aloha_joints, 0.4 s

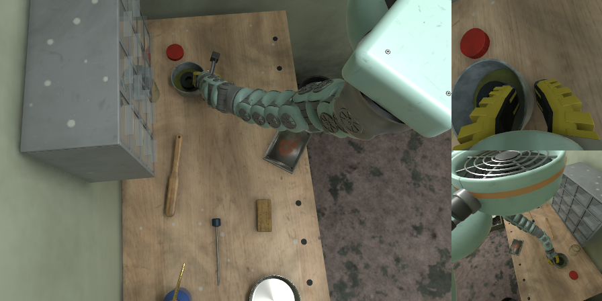R joints 103 10 -9 6 -64 -12 -89, 196 -440 927, -36 -52 -78, -66 73 -18, 22. Torso joints 871. Camera 565 -49 1980, -20 -16 -97, -64 77 1
[1.802, 0.179, -0.161, 0.106, -1.120, -0.208, -1.555, 0.25, 0.871]

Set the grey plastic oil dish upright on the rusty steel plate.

[1.802, 0.179, -0.161, 0.106, -1.120, -0.208, -1.556, 0.00, 0.871]
